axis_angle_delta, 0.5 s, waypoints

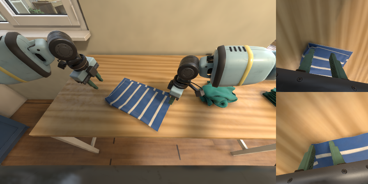R 505 -188 829, 1 1 -100, -84 55 -1, 36. L 549 206 911, 17 -17 -97, 92 -33 22, 39. Base. Head 0 50. Camera 211 0 1245, 64 0 -77, 0 -100 0

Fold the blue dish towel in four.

right position: -0.1 0.0 -1.5
left position: 0.0 0.0 0.1
base: 0.0 0.0 0.0
head: 0.0 -0.1
